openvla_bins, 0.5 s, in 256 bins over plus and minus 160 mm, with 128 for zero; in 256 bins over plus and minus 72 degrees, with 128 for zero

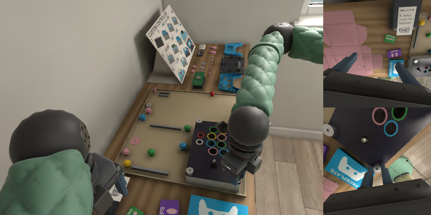R 215 197 622, 11 75 65, 76 -49 43, 22. L -111 203 408, 12 75 65, 52 -60 60, 110. Base. Camera 1447, -11 -75 -65

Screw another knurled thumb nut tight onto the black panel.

128 128 128 136 184 176 0 128 128 128 128 128 128 255 128 128 128
